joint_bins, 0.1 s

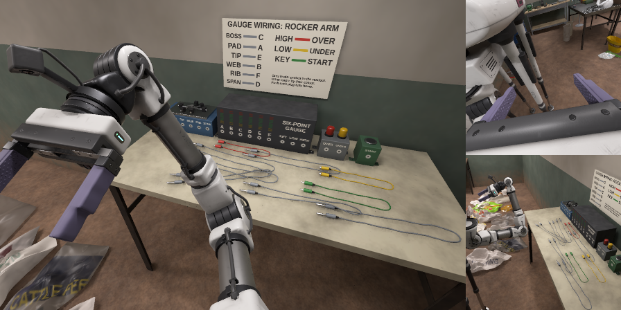R joints -19 69 -26 111 -33 102 -22, 329 271 1201, -93 -4 -37, -4 100 -1, 110. Torso joints 575. Base. Head 17 37. Camera 254 25 1382, 77 23 -60, 29 -96 0

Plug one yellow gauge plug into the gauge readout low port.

144 131 119 128 124 123 124 255 128 128 128 128 128 128
